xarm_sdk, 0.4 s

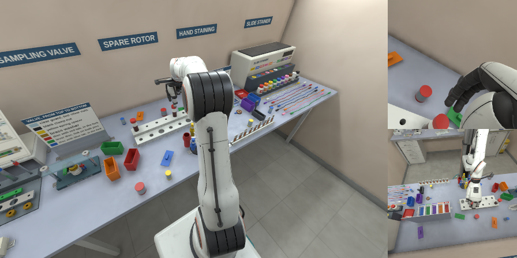R 750 -189 166, 0 0 -100, 98 -18 0, 48, tips 21 32 176, 33 101 178, 9 101 178, -14 57 94, -31 55 84. Base. Head -32 45. Camera 11 113 702, 60 -37 -70, -52 -85 0
arm.set_servo_cartesian([749.7, -189.4, 166.1, -179.7, 0.1, 79.6])
arm.set_gripper_position(298)
arm.move_thumb(21.2, 31.8, 176.4)
arm.move_index(33.5, 100.5, 178.1)
arm.move_middle(9.2, 101.0, 177.9)
arm.move_ring(-13.9, 57.3, 93.8)
arm.move_little(-30.6, 55.2, 84.4)
base.move(0.0, 0.0, 0.0)
head.move(-31.6, 44.8)

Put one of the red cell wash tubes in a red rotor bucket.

arm.set_servo_cartesian([750.1, -190.1, 137.4, -179.9, -0.4, 79.6])
arm.set_gripper_position(295)
arm.move_thumb(21.0, 32.6, 176.6)
arm.move_index(33.4, 100.2, 178.0)
arm.move_middle(9.0, 100.2, 177.9)
arm.move_ring(-13.9, 57.4, 93.8)
arm.move_little(-30.1, 55.7, 84.0)
base.move(-0.1, 0.0, 0.0)
